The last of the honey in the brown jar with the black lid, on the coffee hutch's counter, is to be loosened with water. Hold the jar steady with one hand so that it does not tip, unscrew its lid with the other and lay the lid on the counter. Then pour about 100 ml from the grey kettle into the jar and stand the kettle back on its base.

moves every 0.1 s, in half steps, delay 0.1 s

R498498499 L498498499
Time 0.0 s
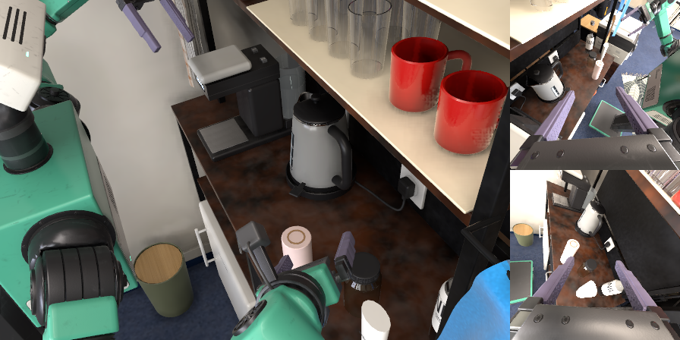C543 R505628349522554581591458502080e443644278 L449604459549566443443475422080e361604478

hold
Re490488492
Re486478486
R495506507502500501500 L501504492
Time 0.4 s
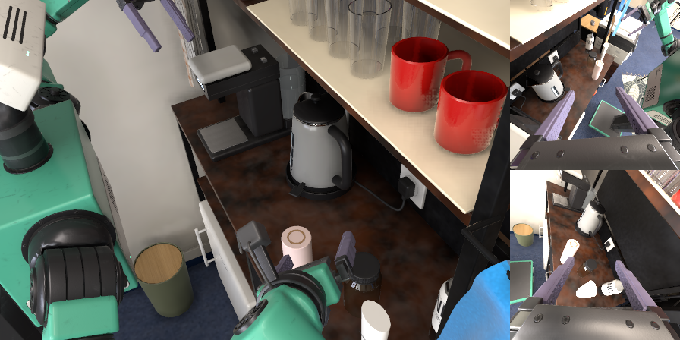C543 R505628349522554581591459502080e441642277 L449604459549566443443475422080e361604478

R488524530507504503500e478508500 L519522473502502501500
R483540556512506507500 L537538454502506501500
R479552571520504510500 L548548442500510500500
R475554580524502511500 L554552433497514497500
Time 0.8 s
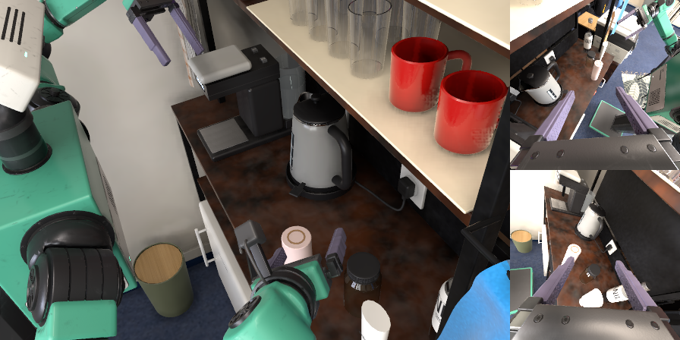C543 R502636360522547585593463496080e436646278 L456612450546567442440475424080e366607481

R471552585528500511500 L555552429496514494500
R467548586529500509500 L555550429493512491500
R465544585529504509500 L555550429491510490500
R462542586528506506500 L555550429494506489500
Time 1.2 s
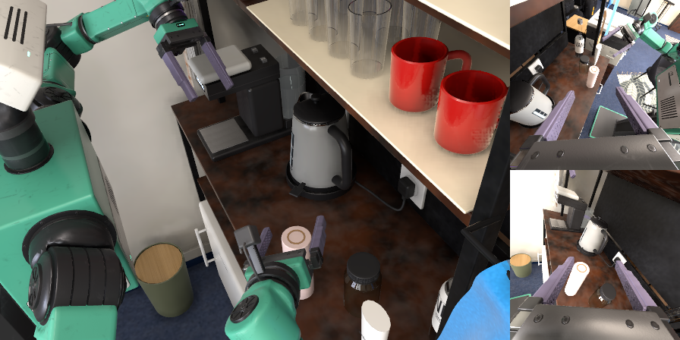C543 R497646377520533592595471490080e431652281 L467622437543563435432475431080e375614485

R460540585526510504500e463532529 L557550430495498490500
R460540585523514502500e461532534 L559552431495492490500
R462542582518520503500e457538544 L558552433498486493500
R464544581516522502500e454540553 L559554437501482496500
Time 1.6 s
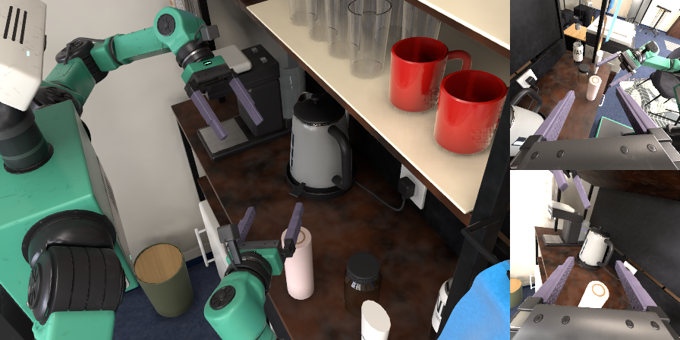C543 R489655396528517595594477476080e423659288 L480634421548558434432477431080e387624487

R467550579514524501500 L560556440507480498500
R470556576511526504500 L562558440512478502500
R474564573506526507500 L561558442516478508500
R480570569503524508500 L558560443519480512500
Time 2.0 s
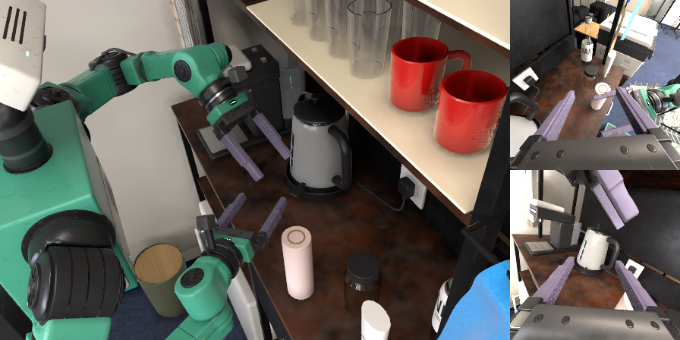C543 R483669415548508587587483454080e411669305 L495648407556564447444482419080e409632483

R485578565502522511500 L558564445522482515500
R492586559498520516500 L558566445525484518500
R499588558496518520500 L558564445526488521500
R506584556496514520500 L555562446528492522500
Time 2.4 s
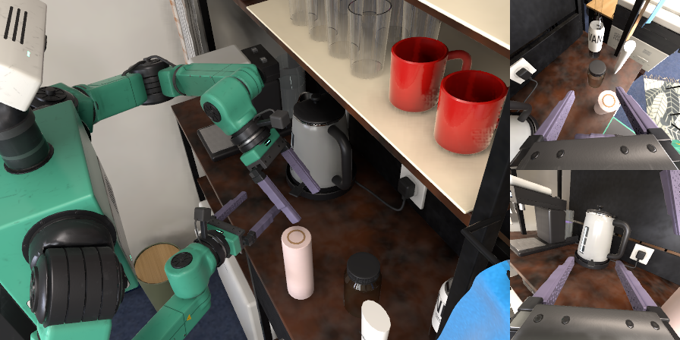C543 R482687429560514579580492440080e410674319 L508663395551579465455490411080e433632470

R515570549497510518500 L553562447526494521500
R517550539499506514500 L551558447523496518500
R509526521 L542550452516498513500
L532536463510498506500
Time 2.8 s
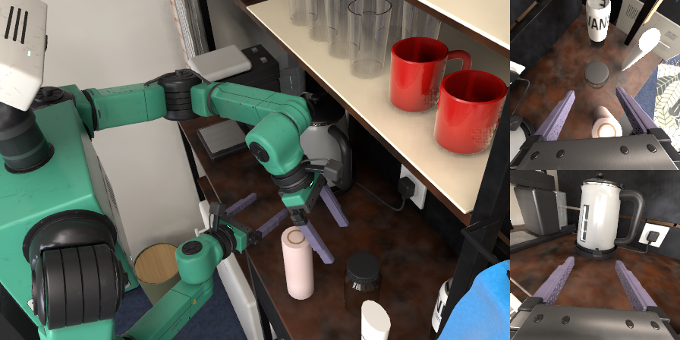C543 R486698437563521575577499436080e413676329 L519676384539590480458498409080e448630449

L514516480506498502500
R496498500500500500500 L502502494
hold
hold
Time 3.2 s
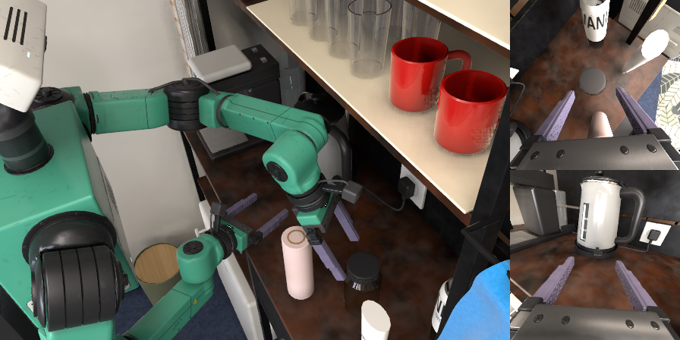C543 R485698437563521575577500436080e413676329 L521678381538591483459500409080e450629445

R500500500
hold
hold
hold
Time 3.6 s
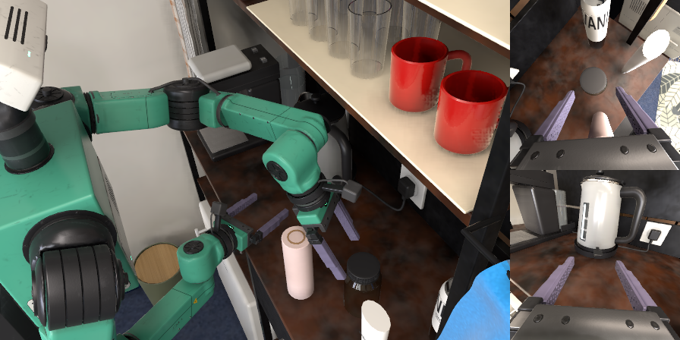C543 R485698437562521575577500436080e413676329 L521678381538591483459500409080e450630445

L505512498
L515526495
L518538492
L518542492
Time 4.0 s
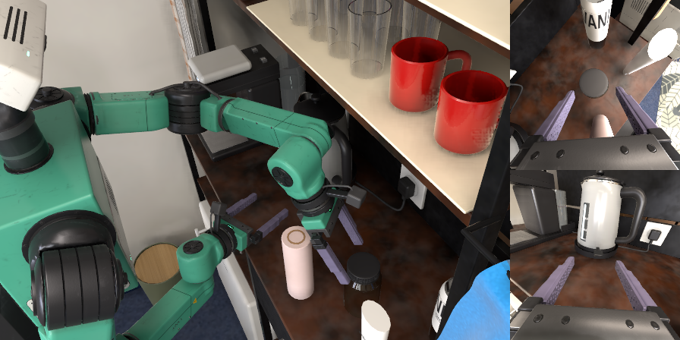C543 R485698437562521575577500436080e413676329 L523682380538591483459500409080e450631443

L516542493
L514536492
L509528493
L506520496
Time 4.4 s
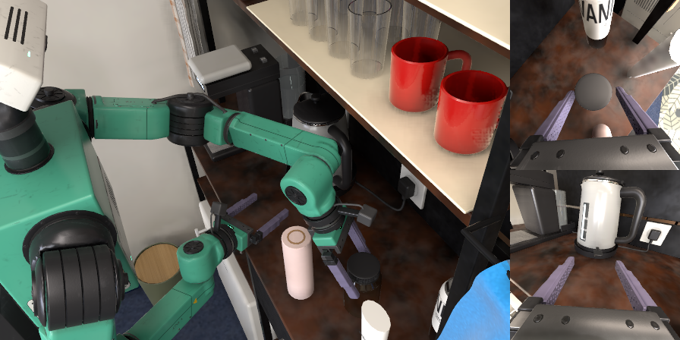C543 R485698437562521575577500436080e413676329 L527692379538591483459500409080e451634437

L503510499
hold
hold
L498498499500500500460
L498498499500500500460
